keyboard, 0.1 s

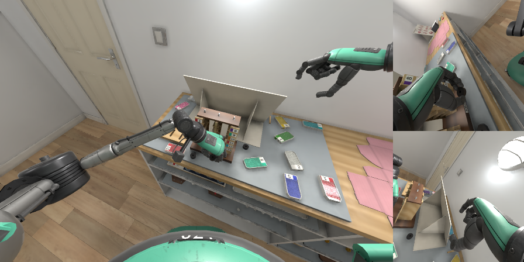R 339 201 369, -22 93 28, -60 -35 72, 41, tips 15 9 117, 15 86 118, 6 44 75, -10 40 66, -22 39 59. L 65 462 281, 6 98 20, -96 0 29, 19, tips 14 -28 125, 24 -62 126, 6 -63 125, -10 -42 56, -22 -42 51. Base. Head 0 45. Camera 540, 0 74 68, 100 0 0

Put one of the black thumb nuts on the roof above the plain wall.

L> a3 r18 s7 q5 x15 thumb 0 -1 0 middle 0 2 0
